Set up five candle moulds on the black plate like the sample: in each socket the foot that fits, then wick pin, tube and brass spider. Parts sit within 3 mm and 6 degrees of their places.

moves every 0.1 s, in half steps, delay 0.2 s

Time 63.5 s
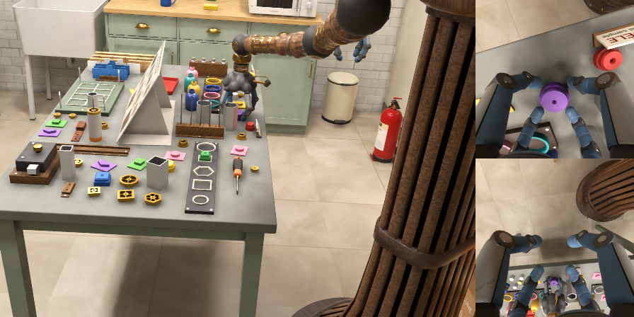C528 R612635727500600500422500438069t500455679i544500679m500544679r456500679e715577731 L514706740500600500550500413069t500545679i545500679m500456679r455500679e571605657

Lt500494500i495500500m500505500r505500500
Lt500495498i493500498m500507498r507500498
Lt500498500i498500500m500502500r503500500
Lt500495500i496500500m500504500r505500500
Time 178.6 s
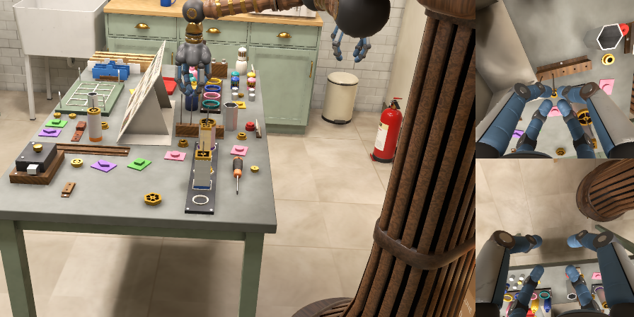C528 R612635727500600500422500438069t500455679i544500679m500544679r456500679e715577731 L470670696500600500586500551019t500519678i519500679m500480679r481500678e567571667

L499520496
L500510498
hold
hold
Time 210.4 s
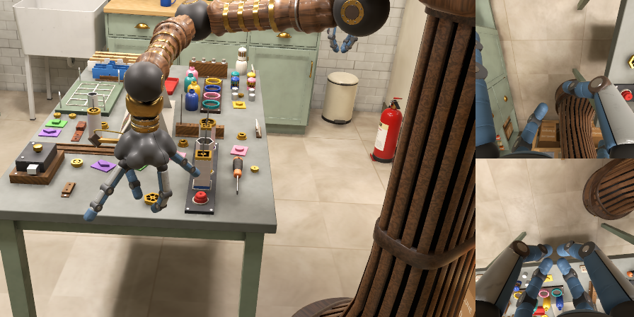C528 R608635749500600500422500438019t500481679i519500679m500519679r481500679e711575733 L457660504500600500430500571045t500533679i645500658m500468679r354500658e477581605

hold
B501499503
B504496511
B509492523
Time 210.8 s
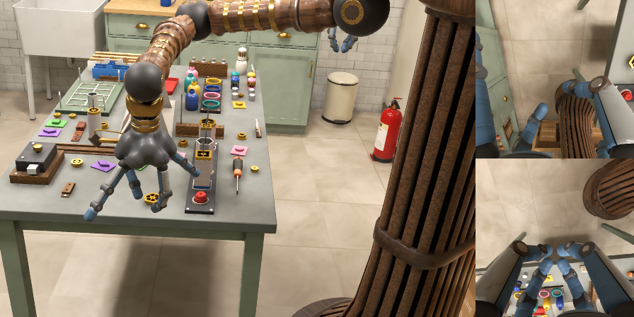C528 R608635750500600500422500438019t500481679i519500679m500519679r481500679e711575734 L458660504500600500430500571045t500533679i645500658m500468679r354500658e477581605

B514488535
B519485545
L502498502 B523482554
B526479563
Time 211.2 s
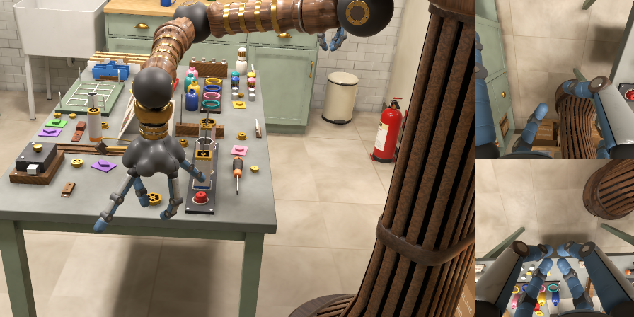C528 R591635753500600500429500430019t500481679i519500679m500519679r481500679e695575748 L466660494500600500423500564045t500533679i645500658m500468679r354500658e475581597

B528477570
B530477574
B531476576
B531476576
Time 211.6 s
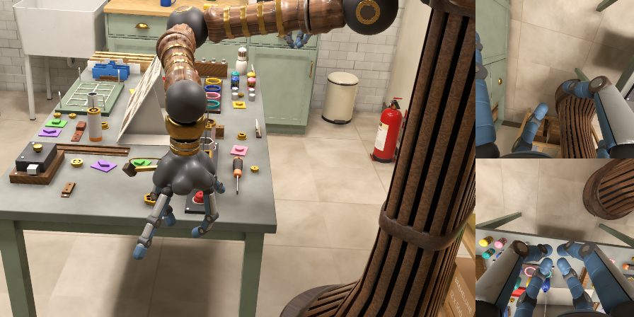C528 R550635756500600500447500415019t500481679i519500679m500519679r481500679e658575772 L490659475500600500410500544045t500533679i645500658m500468679r354500658e474581579

B530476575
B529477571
B527479566
B524481558
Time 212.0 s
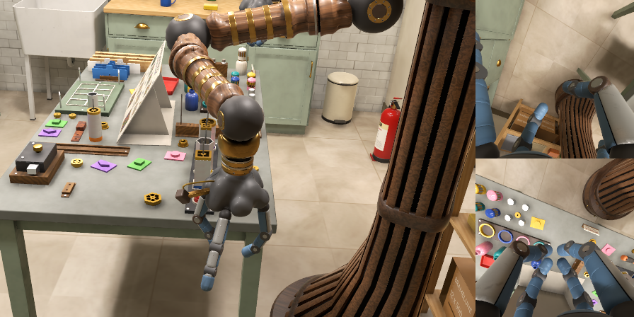C528 R516635751500600500465500406019t500481679i519500679m500519679r481500679e613575790 L512660463500600500403500525045t500533679i645500658m500468679r354500658e477581559

B520484550
B515487540
B511491528
B506495516
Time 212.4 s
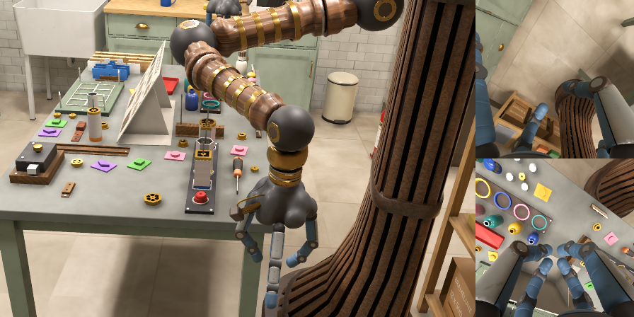C528 R488635741500600500481500402019t500481679i519500679m500519679r481500679e580575795 L533660456500600500400500509045t500533679i645500658m500468679r354500658e482581546

B503497508
B503495511
B507489524
B513482539
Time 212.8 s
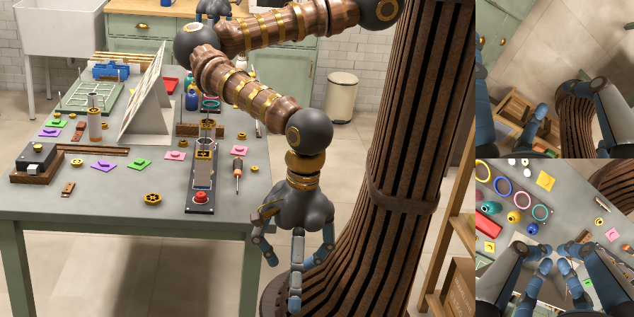C528 R484634739500600500484500401019t500481679i519500679m500519679r481500679e571575796 L537660455500600500400500506045t500533679i645500658m500468679r354500658e483581543

B518475550
B521471559
B524469567
B525468572
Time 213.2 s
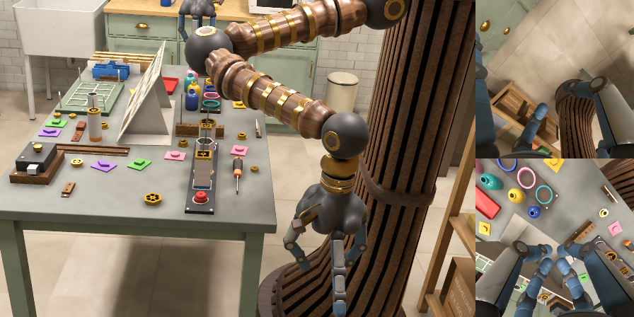C528 R460635727500600500501500400019t500481679i519500679m500519679r481500679e542575798 L561660457501600500401501489045t500533679i645500658m500468679r354500658e491581536

B525467573
B524468570
B522471565
B519475557
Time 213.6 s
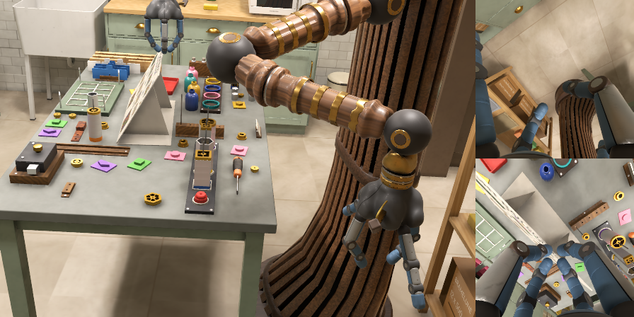C528 R437635708500600500520500402019t500481679i519500679m500519679r481500679e498575793 L587660463500600500405500470045t500533679i645500658m500468679r354500658e506581526

B516479546
B511484533
B506491520
hold
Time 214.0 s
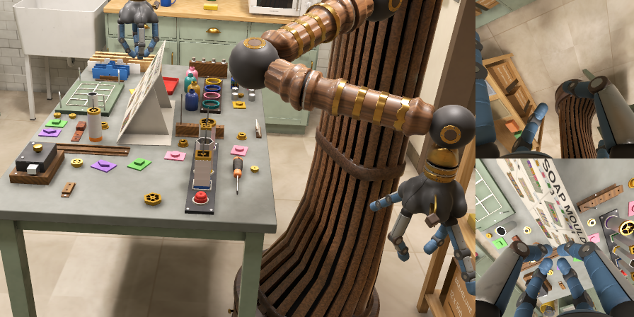C528 R420635691500600500535500406019t500481679i519500679m500519679r481500679e470575784 L606659471500600500410500456045t500533679i645500658m500468679r354500658e516581521

hold
hold
hold
hold
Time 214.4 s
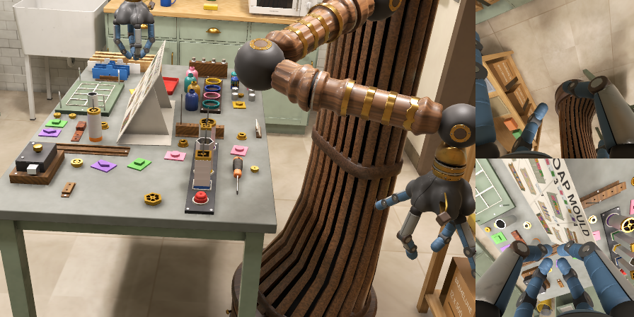C528 R421634690500600500535500406019t500481679i519500679m500519679r481500679e468575783 L608660471500600500411500455045t500533679i645500658m500468679r354500658e518581520

hold
hold
hold
hold
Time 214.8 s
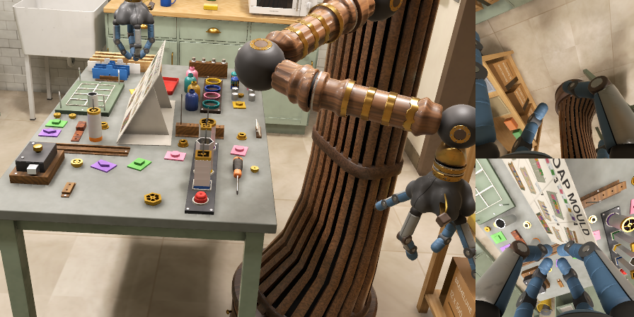C528 R420635690500600500535500406019t500481679i519500679m500519679r481500679e467575783 L607660471500600500411500455045t500533679i645500658m500468679r354500658e517581520

hold
R527496506500496500500
R554494510500494500500
R577492515500492500500
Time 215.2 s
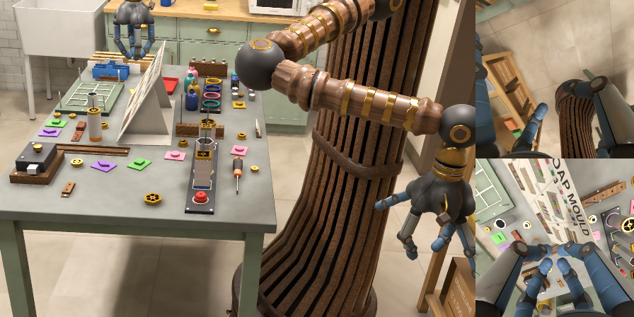C528 R422635690500600500536500407019t500481679i519500679m500519679r481500679e468575784 L608660471500600500411500455045t500533679i645500658m500468679r354500658e517581520

R592492518500488500500e533504533
R596496518500488500500e536504535
R594504518500488498500e535506531
R585526515500488498500
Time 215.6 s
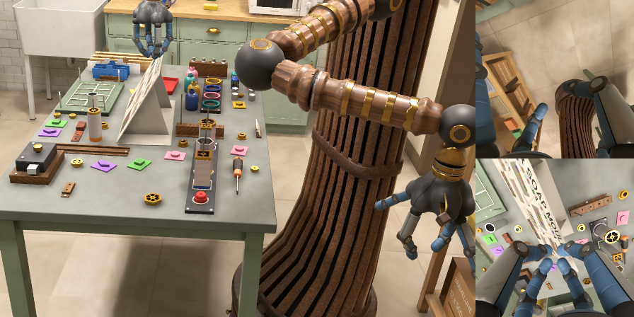C528 R443633695499600500544501410019t500481679i519500679m500519679r481500679e476576792 L608660471500600500411500455045t500533679i645500658m500468679r354500658e517581520

R573550513500490498500
R556570510500494498500
R542582508500496498500
R527590506
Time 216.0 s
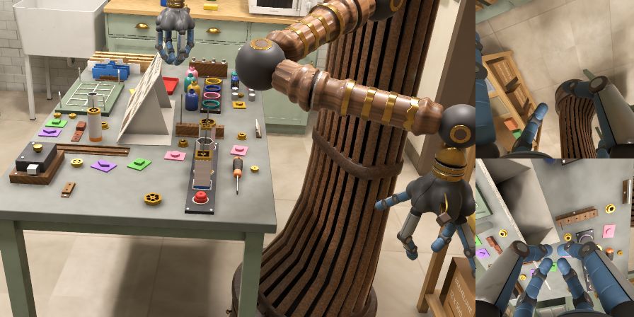C528 R456643697499600500550500413019t500481679i519500679m500519679r481500679e485583797 L608660471500600500411500455045t500533679i645500658m500468679r354500658e517581520

R515588504500498500500
R509572503
R504550501e503516493
R502524502e497504496
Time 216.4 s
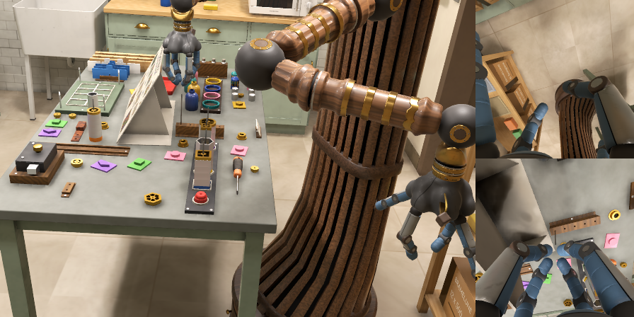C528 R460663698500600500551500414019t500481679i519500679m500519679r481500679e490593798 L608660471500600500411500455045t500533679i645500658m500468679r354500658e517581520

R502506502e500502500
hold
hold
hold
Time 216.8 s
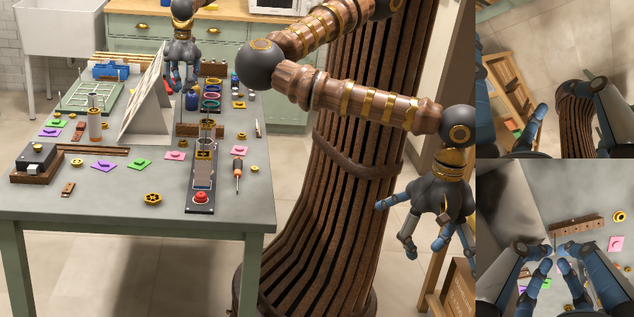C528 R460665698500600500551500414019t500481679i519500679m500519679r481500679e491593798 L608660471500600500411500455045t500533679i645500658m500468679r354500658e517581520

hold
hold
R500500502
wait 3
R502510500
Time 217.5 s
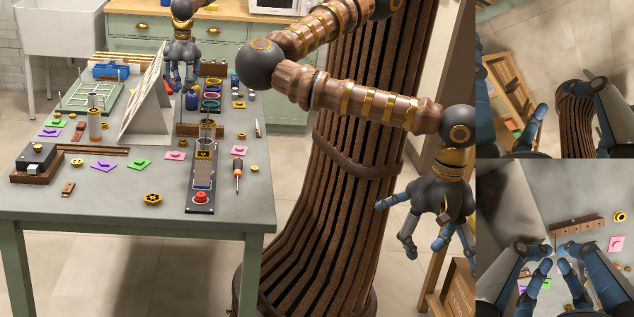C528 R460666698500600500551500414019t500481679i519500679m500519679r481500679e491593798 L608660471500600500411500455045t500533679i645500658m500468679r354500658e517581520

R502522498
R502528500
R502528500
R502524502
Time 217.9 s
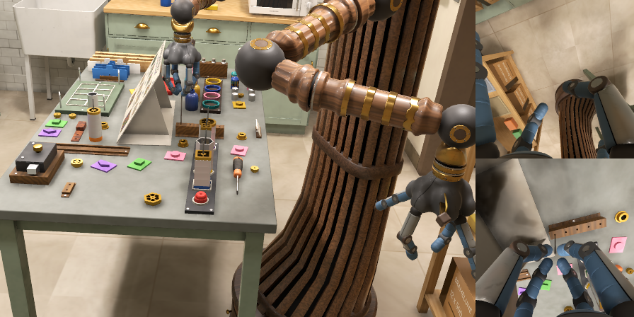C528 R460671698500600500551500414019t500481679i519500679m500519679r481500679e491595797 L608660471500600500411500455045t500533679i645500658m500468679r354500658e517581520

R502516502
hold
hold
hold
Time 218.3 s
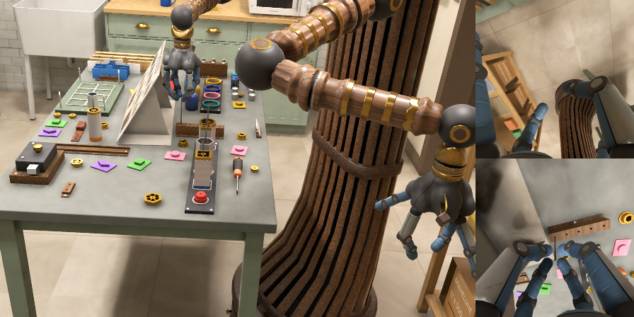C528 R460673697500600500551500414019t500481679i519500679m500519679r481500679e492597797 L608660471500600500411500455045t500533679i645500658m500468679r354500658e517581520

Rt500504500i495500500m500495500r505500500
hold
Rt500505500i495500500m500495500r505500500
Rt500505500i495500500m500494500r506500500
Rt500504500i495500500m500495500r505500500
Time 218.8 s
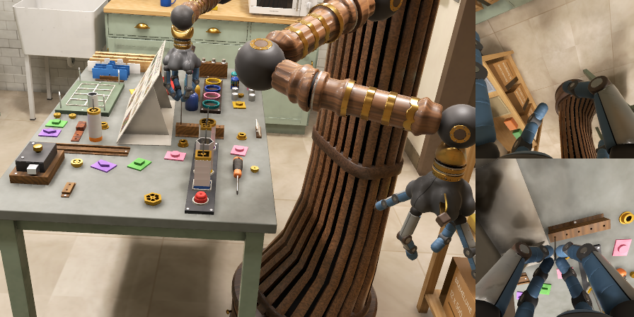C528 R460673697500600500551500414010t500485679i515500679m500515679r486500679e492597797 L608660471500600500411500455045t500533679i645500658m500468679r354500658e517581520

Rt500505500i494500500m500494500r506500500
Rt500505500i494500499m500493499r507500499
Rt500506500i493500499
R502490502t500504498i493500497m500493497r507500497
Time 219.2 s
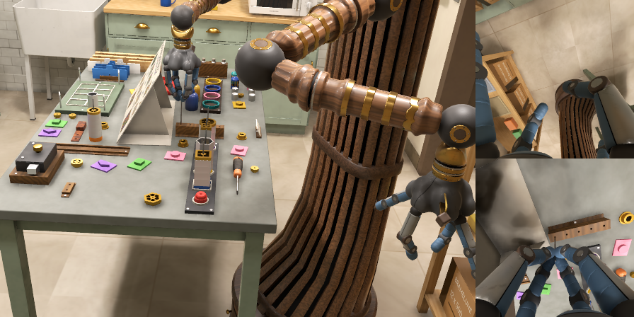C528 R460673697500600500551500414004t500488680i512500681m500512681r488500681e492597797 L608660471500600500411500455045t500533679i645500658m500468679r354500658e517581520

R502472502t500508495i487500492m500487492r513500492
R502456498t500513491i479500486m500479486r521500486
R503448493t500515490i477500484m500477484r523500484
R506446473i477500485m500478485
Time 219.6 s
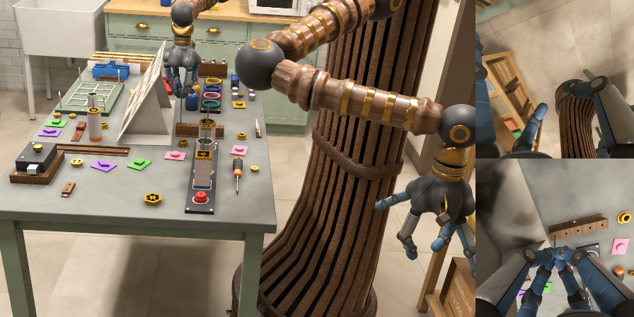C528 R460668697500600500551500414000t500491679i509500680m500509680r491500680e491595797 L608660471500600500411500455045t500533679i645500658m500468679r354500658e517581520

R513444441m500478486
R518446416
R520450406
R522452402e401468408
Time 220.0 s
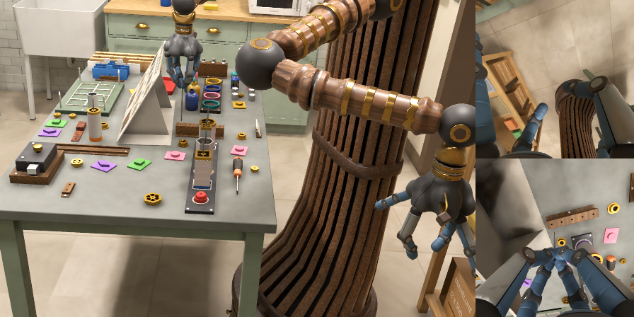C528 R462656686500600500551500414000t500491679i509500679m500509679r491500679e479593789 L608660471500600500411500455045t500533679i645500658m500468679r354500658e517581520

R522452402e400446404
R522452402e413460396
R522456402e427478392
R522456404e432458387
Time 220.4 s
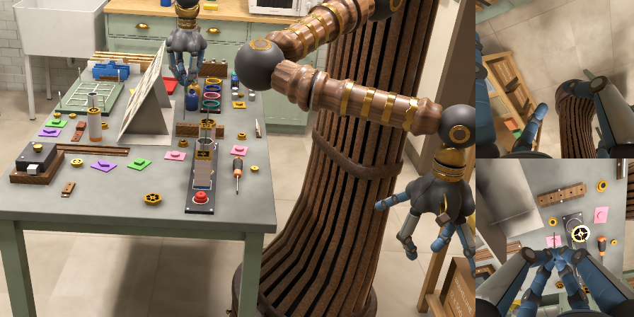C528 R468644661500600501551501414000t500491679i509500679m500509679r491500679e459585767 L608660471500600500411500455045t500533679i645500658m500468679r354500658e517581520

R522456404e437436390
R522456402e449448388
R522458402
R522460402498502498500
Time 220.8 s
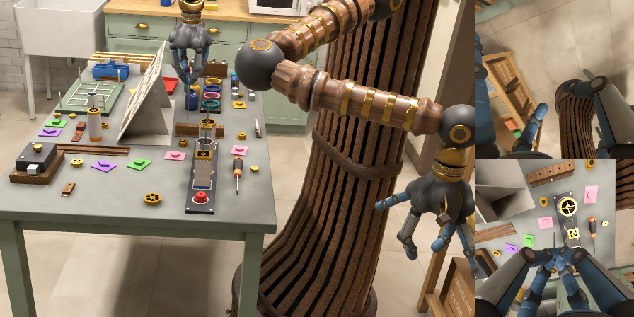C528 R472635639500600501551501414000t500491679i509500679m500509679r491500679e446574742 L608660471500600500411500455045t500533679i645500658m500468679r354500658e517581520

R522464402
R522470402e485476387
R521476400
R523486397
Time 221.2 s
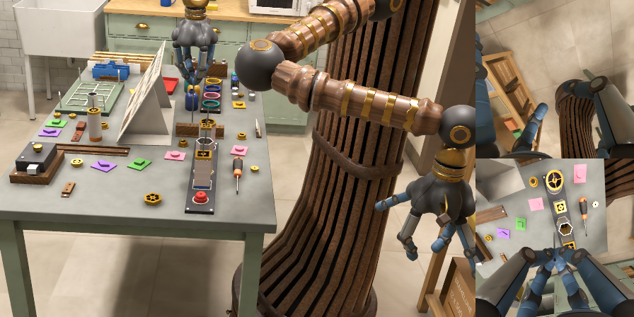C528 R477628617500600501550501413000t500491679i509500679m500509679r491500679e441570716 L608660471500600500411500455045t500533679i645500658m500468679r354500658e517581520

R523498395
R521516400e512502395
R520538406
R516562421
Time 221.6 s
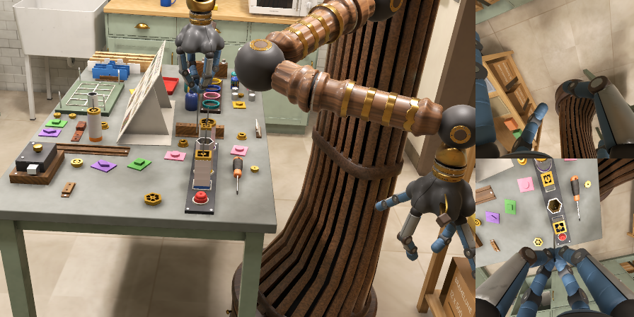C528 R482629593501600501550501413000t500491679i509500679m500509679r491500679e442568692 L608660471500600500411500455045t500533679i645500658m500468679r354500658e517581520

R513582439
R510596458e520548459
R507604477e518552475
R502596490e515550490
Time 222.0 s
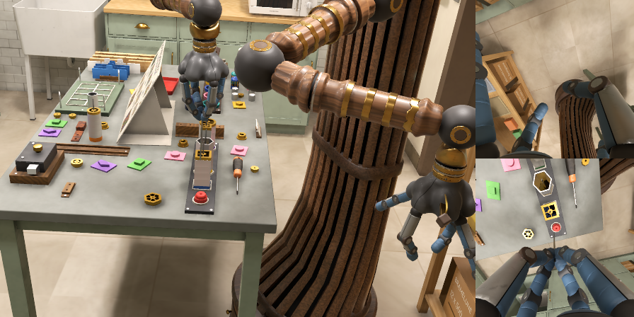C528 R485648580501600501550501413000t500491679i509500679m500509679r491500679e447577678 L608660471500600500411500455045t500533679i645500658m500468679r354500658e517581521

R502578500e512542496
R501548504
R501520506
hold
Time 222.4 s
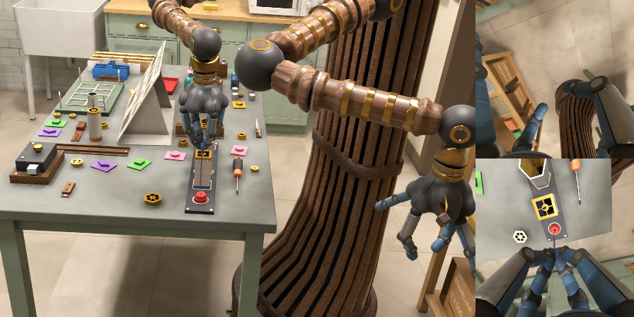C528 R485662579500600500550500414000t500491679i509500679m500509679r491500679e449585677 L608660471500600500411500455045t500533679i645500658m500468679r354500658e517581521

hold
hold
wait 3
R501498504
hold
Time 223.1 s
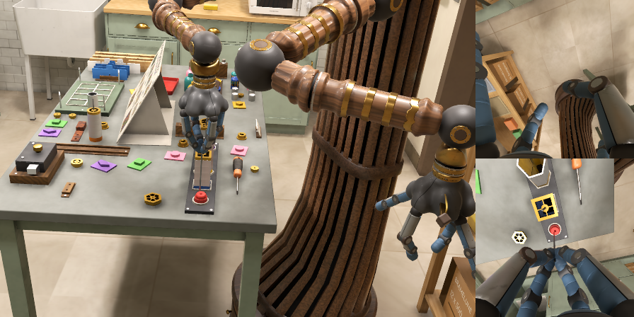C528 R485662579500600500550500413000t500491679i509500679m500509679r491500679e449585677 L608660471500600500411500455045t500533679i645500658m500468679r354500658e517581521

Rt500513492r522500486
hold
R503500504
R507502503
R509504503
R506506501
R504506501
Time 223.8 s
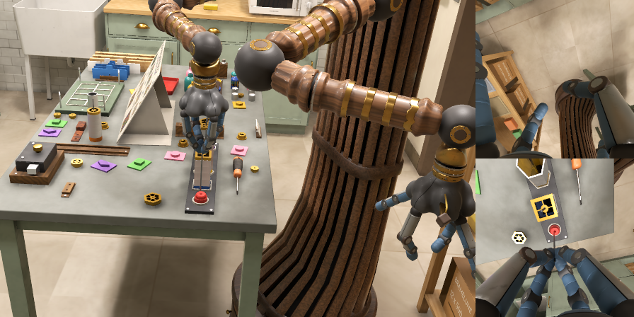C528 R486663579500600500550500413000t500491679i509500679m500509679r491500679e449586677 L608660471500600500411500455045t500533679i645500658m500468679r354500658e517581520

R503508504
R501512504
R499514504
R499514504
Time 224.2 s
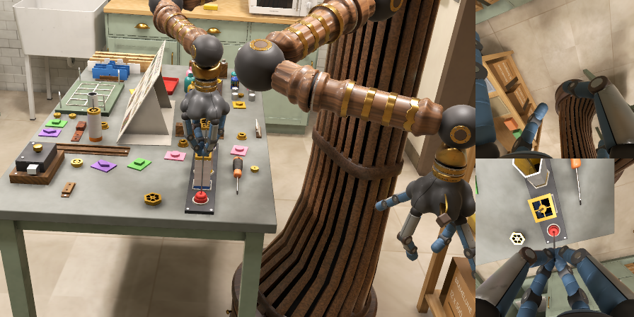C528 R486666579500600500550500414000t500491679i509500679m500509679r491500679e450587677 L608660471500600500411500455045t500533679i645500658m500468679r354500658e517581521

R499516504
R499516504
R500516502
R500514502
